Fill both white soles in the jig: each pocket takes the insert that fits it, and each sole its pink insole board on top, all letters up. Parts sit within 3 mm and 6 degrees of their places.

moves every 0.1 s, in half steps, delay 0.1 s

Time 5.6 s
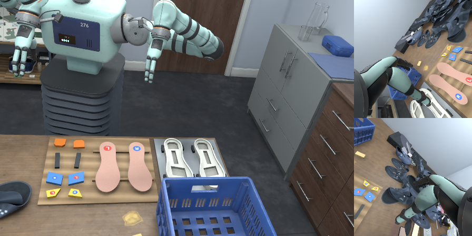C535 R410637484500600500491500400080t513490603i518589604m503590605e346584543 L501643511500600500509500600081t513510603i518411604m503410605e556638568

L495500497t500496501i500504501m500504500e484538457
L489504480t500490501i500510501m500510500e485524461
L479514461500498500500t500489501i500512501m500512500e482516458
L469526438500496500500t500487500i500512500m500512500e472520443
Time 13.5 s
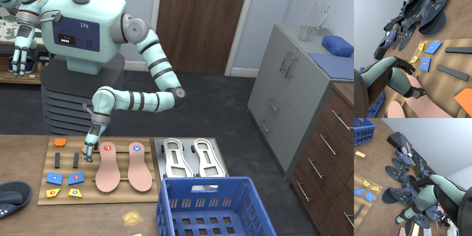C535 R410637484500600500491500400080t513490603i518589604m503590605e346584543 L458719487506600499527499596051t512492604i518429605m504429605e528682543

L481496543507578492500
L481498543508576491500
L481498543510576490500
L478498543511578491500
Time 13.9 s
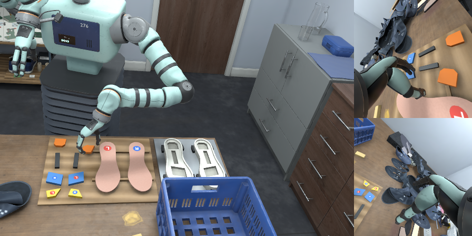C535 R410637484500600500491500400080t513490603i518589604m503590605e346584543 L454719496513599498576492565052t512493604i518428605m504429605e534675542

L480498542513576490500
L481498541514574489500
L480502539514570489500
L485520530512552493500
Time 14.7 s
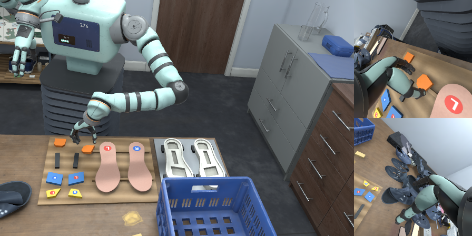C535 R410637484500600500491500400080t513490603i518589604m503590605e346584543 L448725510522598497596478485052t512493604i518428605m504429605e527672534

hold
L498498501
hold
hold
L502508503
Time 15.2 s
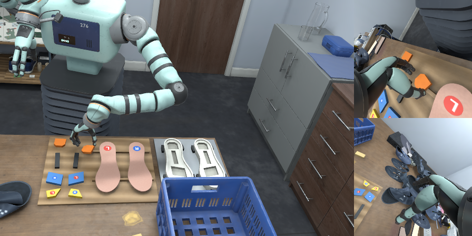C535 R410637484500600500491500400080t513490603i518589604m503590605e346584543 L448728510522597497596478484052t512493604i518428605m504429605e527673534

L507520502498498501500
L506522501e501520514
L504518502t500496500i500504500m500503500
L501508502t500493500i500506500m500505500
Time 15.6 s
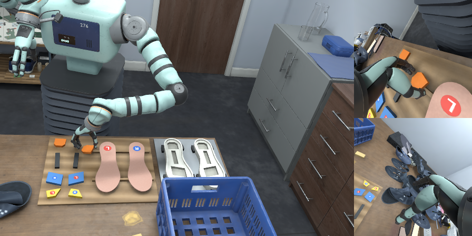C535 R410637484500600500491500400080t513490603i518589604m503590605e346584543 L450732509521598497596478485052t512493604i518428605m504429605e527675536

hold
Lt500495500i500505500m500505500
Lt500496500i500505500m500505500
Lt500501500i500500501m499500500
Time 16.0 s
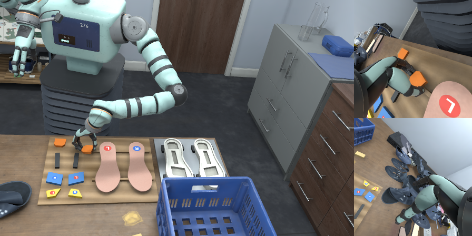C535 R410637484500600500491500400080t513490603i518589604m503590605e346584543 L450733509521598497596478485041t513487604i518434605m504434605e527676537

Lt500496500i500501500m500500499
Lt500494500i500502500
L500496503i500503500m500502500
L500480503
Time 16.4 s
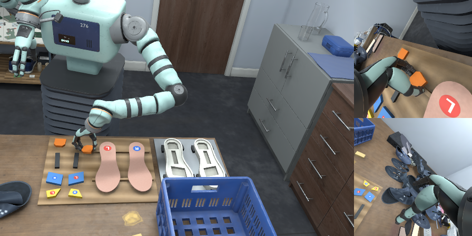C535 R410637484500600500491500400080t513490603i518589604m503590605e346584543 L450733509521598497596478485040t513486604i518435605m503434605e527676537

L501462502t501495499i500504499m500503500
L514444504501506502500
L532434508504514502500
L561450516507526502500
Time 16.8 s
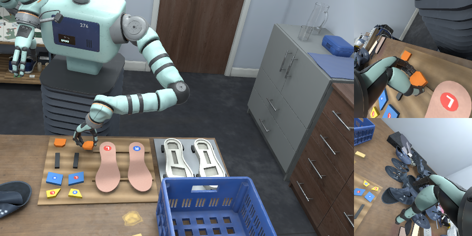C535 R410637484500600500491500400080t513490603i518589604m503590605e346584543 L451726510521598496596479484039t513486604i518435605m503435605e529672536

L585474520509536505500
L597488523511540507500
L603496523509542505500
L600498523508544504500
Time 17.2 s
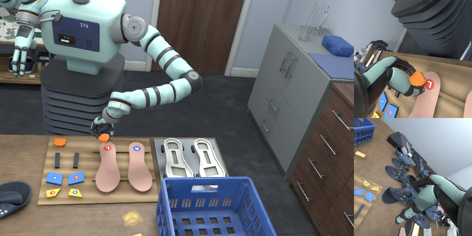C535 R410637484500600500491500400080t513490603i518589604m503590605e346584543 L468719513516599497590484460039t513486604i518435605m503435605e540662542

L600498523509544505500
L600498523508544507500
L600498523507544505500
L601498524505544503500
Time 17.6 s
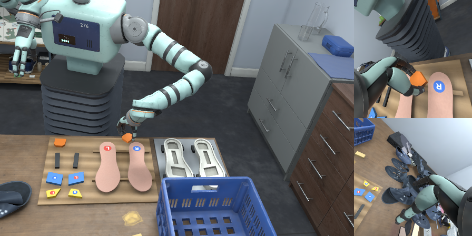C535 R410637484500600500491500400080t513490603i518589604m503590605e346584543 L490719518510599498573491432039t513486604i518435605m503435605e549655551

L601496524507544505500
L601496524505544506500
L603498523504542505500
L600500523504542505500
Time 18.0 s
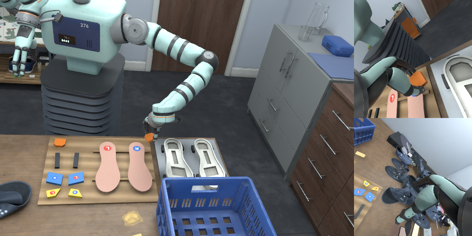C535 R410637484500600500491500400080t513490603i518589604m503590605e346584543 L512719523504600499547497412039t513486604i518435605m503435605e553648559

L591504522504540505500
L568518518502530503500
L543530512500520500500
L521530507
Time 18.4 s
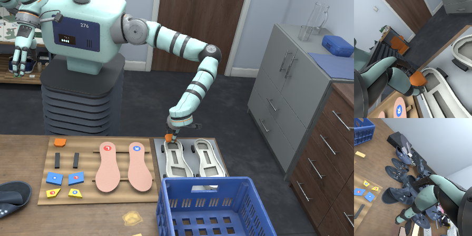C535 R410637484500600500491500400080t513490603i518589604m503590605e346584543 L531721527500600500522500402039t513486604i518435605m503435605e555644563

L505524503
L498512501
L497502502
hold
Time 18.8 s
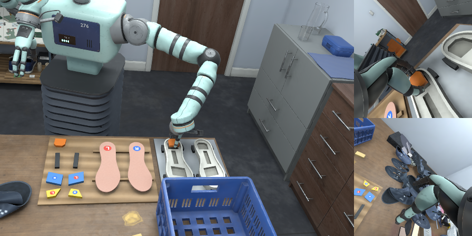C535 R410637484500600500491500400080t513490603i518589604m503590605e345584543 L533727527500600500518500402039t513486604i518435605m503435605e555648563

hold
hold
L500502500500502503500
L500506500t499494500
L498506501500502503500
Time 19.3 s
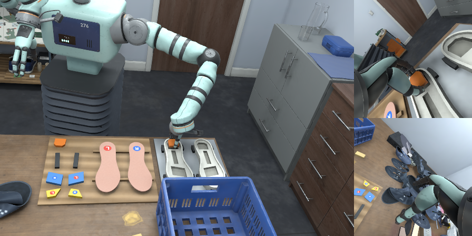C535 R410637484500600500491500400080t513490603i518589604m503590605e346584543 L533727527499600500517500401039t513486604i518435605m503435605e555649563

L498506501t500495500i500502500
L498504501t501498500i500501500m500501500
Lt501501500i500499500m500499500
Lt501501500i500499500m500498500
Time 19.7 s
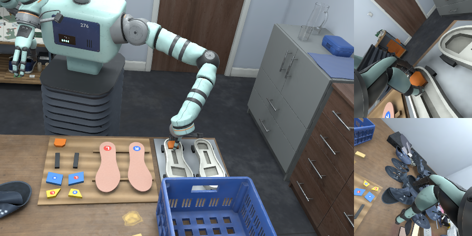C535 R410637484500600500491500400080t513490603i518589604m503590605e346584543 L534729527498600500516500401039t512487605i518435605m503435605e554650563

Lt500502499i500498500m500497500
Lt500502499i500497500m500496500
hold
Lt500501500m500496501
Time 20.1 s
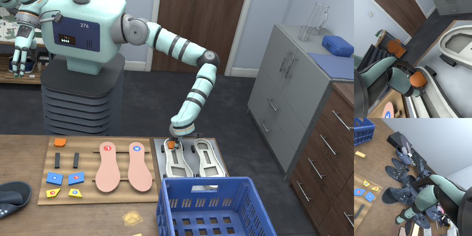C535 R410637484500600500491500400080t513490603i518589604m503590605e346584543 L534729527498600500516500401042t513489604i518434605m504434605e554650563

Li500497500m500496501
Lm500495501
Li500497500
Lm500494501
Li500496500
L498494504t500502500i500495500m500492501
L495478504t500503500i500492500m499490501
L488462504i500492500m499490500
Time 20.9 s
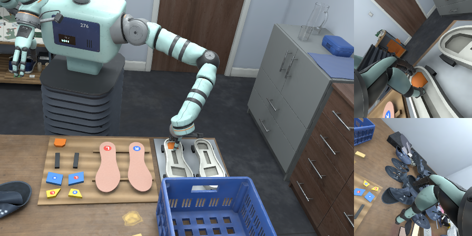C535 R410637484500600500491500400080t513490603i518589604m503590605e345584543 L533729527498600500516500401047t513491604i518432605m504432605e554650563

L464450500i500497500m500496500
L437450494i500502500m500502499
L411468491500502500500m500504500
L399488491m500504500
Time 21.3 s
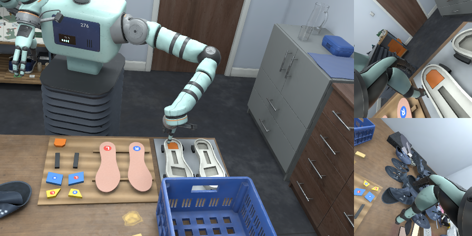C535 R410637484500600500491500400080t513490603i518589604m503590605e345584543 L524719526499600499516499401054t513493604i518427605m503426605e554645562

L394496489500502500500
L394498489
L393498491
L393496491500502500500
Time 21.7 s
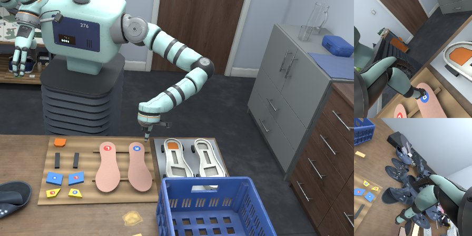C535 R410637484500600500491500400080t513490603i518589604m503590605e346584543 L501719523499600499514500401052t513493604i518428605m503428605e549653552

L393496491e446544441
L393496491e440542443
L393498491e434536443
L393498491500502500500e427532443
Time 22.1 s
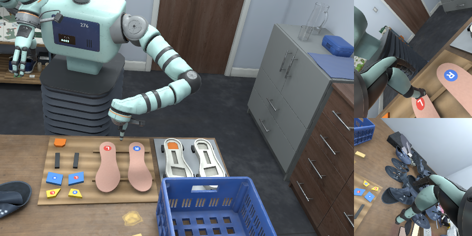C535 R410637484500600500491500400080t513490603i518589604m503590605e346584543 L477719521500600500513500401052t513493604i518428605m503429605e537662539

L396496491
L396496491
L393496491498502501500
L393496491
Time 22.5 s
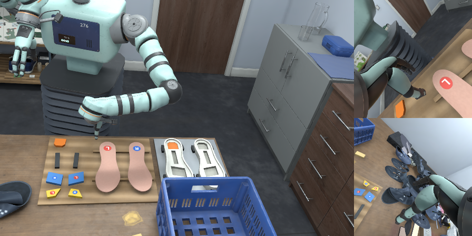C535 R410637484500600500491500400080t513490603i518589604m503590605e346584543 L454719518501600500512500401052t513493604i518428605m503429605e520667526

L394498489
L397500490
L407506492500502503500
L421516494
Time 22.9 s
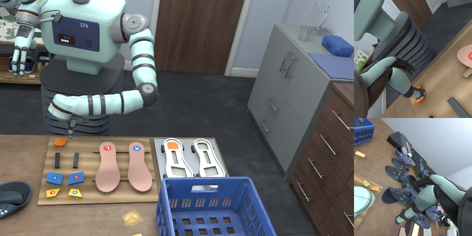C535 R410637484500600500491500400080t513490603i518589604m503590605e346583543 L431720515501600500511500401052t513493604i518428605m503429605e499669518

L451526496498500501500
L482534499
L498530501
L501522502
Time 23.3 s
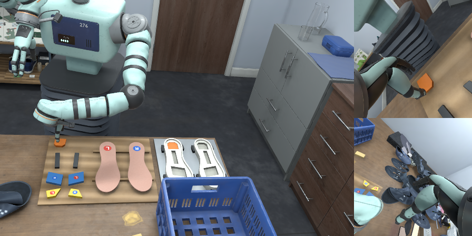C535 R410637484500600500491500400080t513490603i518589604m503590605e346583543 L422726515501600501510501401052t513493604i518428605m503429605e487673518

L501512502
hold
hold
hold
hold
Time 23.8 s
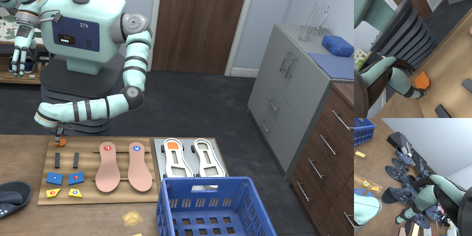C535 R410637484500600500491500400080t513490603i518589604m503590605e346584543 L422729514500600500510500401052t513493604i518428605m503429605e487675519

L501510502
L501522502
L500522503
L500518503498500501500t500496500i500503500m500503500
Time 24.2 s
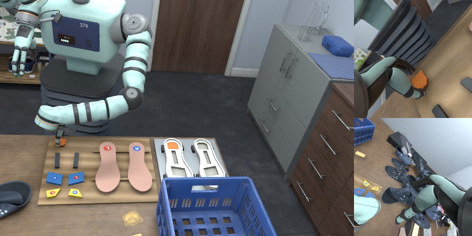C535 R410637484500600500491500400080t513490603i518589604m503590605e346584543 L422732514500600500510500401052t513493604i518428605m503429605e486676520

L500510503t500494500i500505500m500505500
Li500505500m500505500
Lt500495500i500505500m500505500
Lt500496500i500505500m500505500
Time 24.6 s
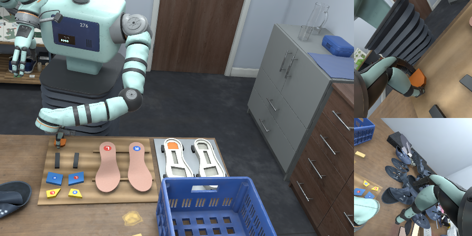C535 R410637484500600500491500400080t513490603i518589604m503590605e346584543 L422734515500600500510500401042t513488604i518433605m503433605e486678521

Lt500500501i500505500m500505500
Lt500497500i500501500m500501500
Lt500494500i500501500
L501494502
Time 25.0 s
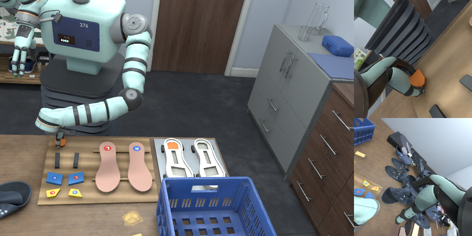C535 R410637484500600500491500400080t513490603i518589604m503590605e346584543 L422734515500600500510500401040t513488605i518436605m503436606e486678521

L501478502t500493499i500503500m500502499
L504456502500498500500i500504500m500504499
L517438505500488500500e533476490
L536430507500476500500e561476493
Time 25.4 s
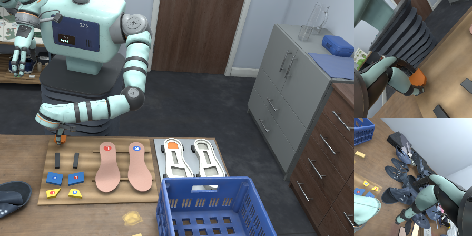C535 R410637484500600500491500400080t513490603i518589604m503590605e346584543 L423728515500600500512500401039t513486604i518435606m503435605e487676520

L567448511500458500500e600486513
L594474512502440499500
L608490514503430500500
L612498516503428500500
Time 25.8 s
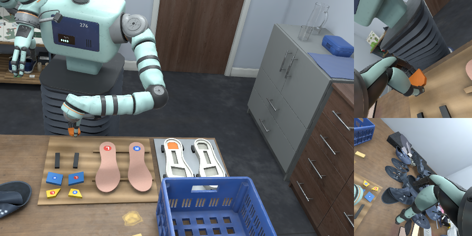C535 R410637484500600500491500400080t513490603i518589604m503590605e346583543 L439719516500600499546499411039t513487604i518436606m503436605e509672523

L612498516503428500500
L609498515503428500500
L609498515502430499500
L609498515500430500500
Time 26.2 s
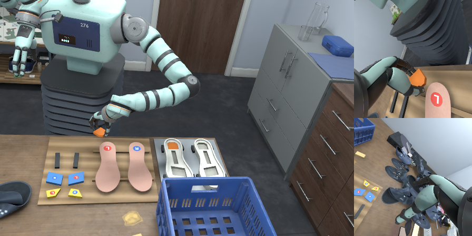C535 R410637484500600500491500400080t513490603i518589604m503590605e346584543 L463719520500600500586500449039t513487604i518436606m503436605e538669544

L609500515500428500500
L609500515502428499500
L609498515502430499500e542404595
L604498515500432500500
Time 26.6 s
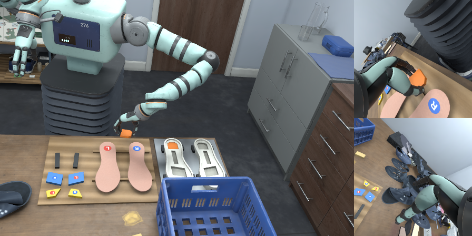C535 R410637484500600500491500400080t513490603i518589604m503590605e346584543 L488719523500600500600500502039t513487604i518436606m503436605e556653568

L584498513499444498500
L564498510499458498500
L556498509500464500500
L556498509500464500500
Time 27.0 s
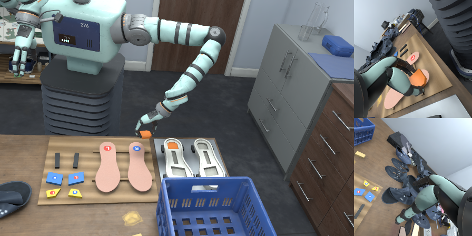C535 R410637484500600500491500400080t513490603i518589604m503590605e346584543 L505719525500600500592501540039t513487604i518436606m503436605e558632580

L561498510500458500500e499476537
L571498512502454499500e506500562
L580496513500450497500e506510575
L592496516499440498500e501508578
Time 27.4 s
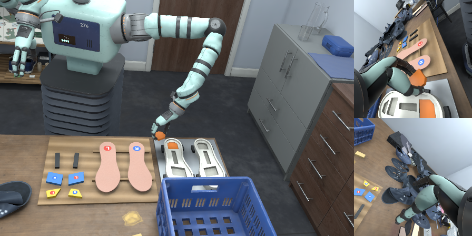C535 R410637484500600500491500400080t513490603i518589604m503590605e346584543 L520719526499600500574500567039t513487604i518436606m503436605e558626589

L603498518499432498500e496504572
L608498517502428499500e494506563
L609498515502428499500e493514559
L609496515499428498500e490536561
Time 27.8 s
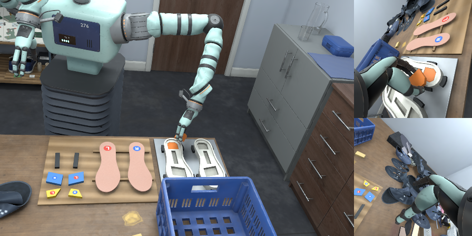C535 R410637484500600500491500400080t513490603i518589604m503590605e345584543 L543719529499600500531500595039t513487604i518436606m503436605e558628605

L603502518499432498500e487566567
L581518515500446497500e485588555
L551534510502464499500e488582530
L525536506502482499500
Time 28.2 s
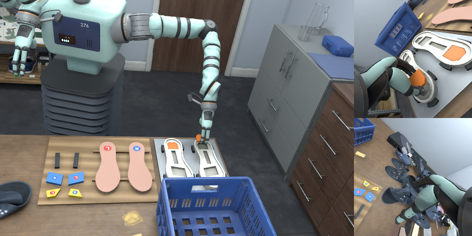C535 R410636484500600500491500400080t513490603i518589604m503590605e346584543 L561720532500600500491500600039t513487604i518436606m503436605e555640618

L506526501
L498512501
L497502502499500498500
hold
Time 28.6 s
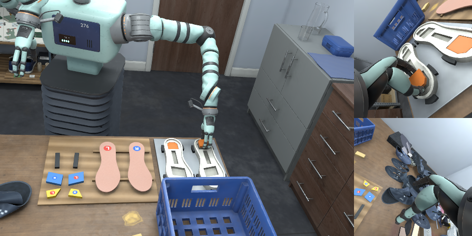C535 R410637484500600500491500400080t513490603i518589604m503590605e346584542 L565727532500600500483500599039t513487604i518436606m503436605e554648619

hold
hold
Lt501494499m501502500
hold
hold
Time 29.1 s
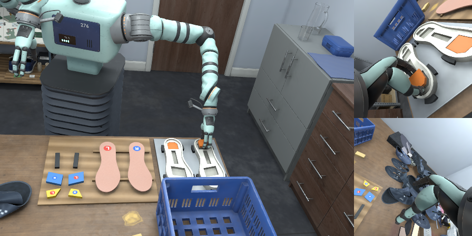C535 R410637484500600500491500400080t513490603i518589604m503590605e346584542 L565727532500600500483500598039t513487604i518436606m503435605e554648620

hold
hold
L497496502
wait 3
L500500503498500501500
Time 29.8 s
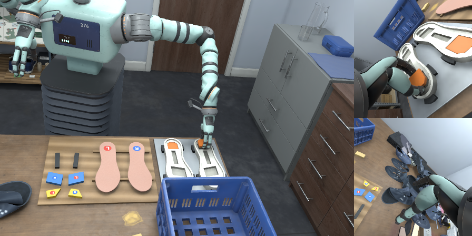C535 R410637484500600500491500400080t513490603i518589604m503590605e346584542 L564727532500600500483500599039t513486604i518435606m504435606e554648620

L500506503497500502500
L500508503
L500508503t501495500
Lt500498500i500501500m500501500
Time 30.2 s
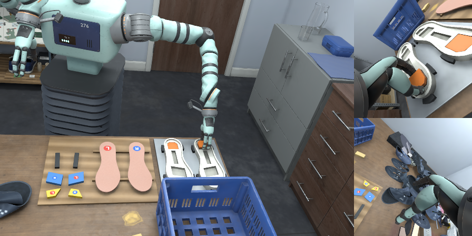C535 R410637484500600500491500400080t513490603i518589604m503590605e346584542 L565729532499600499483501598039t513486604i518435606m504435606e554649620

Lt500501500i500499500m500499500
Lt500501500i500498500m500498500
Lt500502500i500498500m500497500
Lt500503500i500497500m500497500
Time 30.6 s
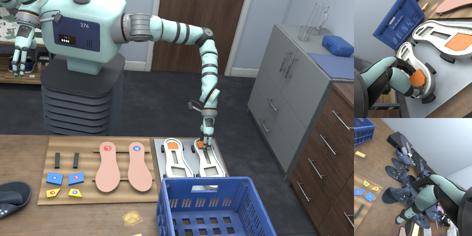C535 R410637484500600500491500400080t513490603i518589604m503590605e346584542 L565729532499600499483501598041t513488604i518434606m504434606e554650620

Lt500504500m500497500
Lm500497500
Lt500504500m500497500
Lt500505500
